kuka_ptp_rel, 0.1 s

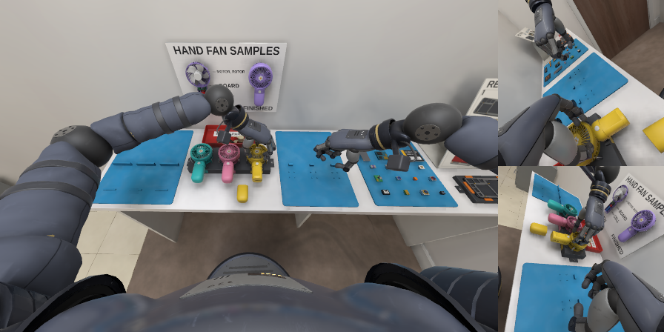R joints 101 85 -102 131 94 -51 -7, 401 -250 124, 0 0 -100, 62 79 0, 15, tips 17 25 106, 17 68 108, 7 43 74, -10 40 66, -21 39 59. L joints 76 24 -80 96 93 -62 -26, 474 -45 84, 1 0 -100, 5 100 0, 36, tips 15 -21 124, 23 -73 126, 7 -72 125, -10 -40 65, -22 -39 58. Torso joints 622. Base. Head -2 55. Camera 122 -3 523, 57 -2 -82, -4 -100 0

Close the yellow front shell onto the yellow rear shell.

R: PTP_REL {A1 0.00, A2 -0.14, A3 0.01, A4 -0.18, A5 0.12, A6 -0.03, A7 -0.07}
R: GRIP(15.6)
L: PTP_REL {A1 -0.23, A2 0.02, A3 -0.47, A4 -0.36, A5 0.19, A6 0.55, A7 -0.58}
L: GRIP(37.4)
